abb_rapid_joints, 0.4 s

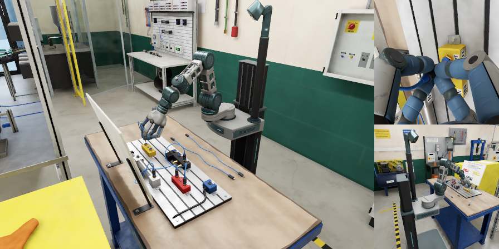R joints -15 -3 9 118 14 21 -118, 679 116 91, 56 -5 -83, -50 78 -38, 7, tips 0 -18 155, 10 0 152, 0 8 151, -16 0 155. Torso joints 537. Base. Camera 1052 1200 706, -45 -78 -43, -87 50 -1
MoveAbsJ [-15.4,-2.9,9.1,118.1,13.7,20.6,-118.0], vmax, fine, tool0;
g_MoveTo 7.2;
Set_thumb [0.0,-18.0,155.1];
Set_index [9.8,0.0,151.6];
Set_middle [0.0,8.2,151.1];
Set_ring [-16.1,0.0,155.1];
Set_torso [536.6];
Set_base [0.0,0.0,0.0];

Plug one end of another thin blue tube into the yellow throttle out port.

MoveAbsJ [-15.3,-2.9,10.3,119.3,13.5,18.2,-117.3], vmax, fine, tool0;
g_MoveTo 0.0;
Set_thumb [0.0,4.4,141.7];
Set_index [-15.4,0.0,132.5];
Set_middle [0.0,-16.1,132.8];
Set_ring [18.1,0.0,130.0];
